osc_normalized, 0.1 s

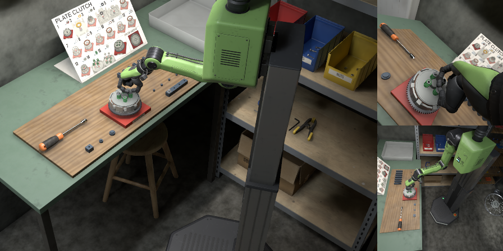R 458 -233 963, -1 0 -100, 97 -23 -1, 0, tips 11 37 106, 26 53 108, 7 45 70, -10 41 63. Base. Camera -66 1304 2317, 13 -71 -69, -98 -21 4

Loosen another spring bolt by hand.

[0.000, 0.000, 0.000, 0.000, 0.000, 0.000, 0.99, 0.008, -0.005, 0.002, -0.002, 0.006, 0.001, 0.000, 0.000, 0.000, 0.000, 0.000, 0.000, 0.000, 0.000, 0.000]
